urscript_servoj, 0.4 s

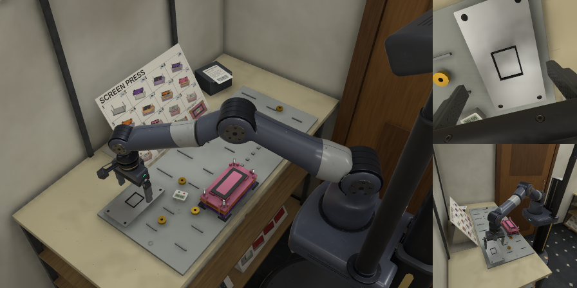R joints -28 71 33 0 77 -62, 636 310 80, -1 -1 -100, 100 0 -1, 110. Torso joints 556. Base. Camera -94 852 1153, 42 -57 -71, -80 -60 -1
servoj([-0.4938, 1.2469, 0.5685, -0.0040, 1.3360, -1.0753])
rq_move(0)
set_torso([0.556])
set_base([0.000, 0.000, 0.0000])

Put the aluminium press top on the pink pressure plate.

servoj([-0.4971, 1.2866, 0.5117, -0.0029, 1.3455, -1.0719])
set_base([0.000, 0.000, 0.0001])
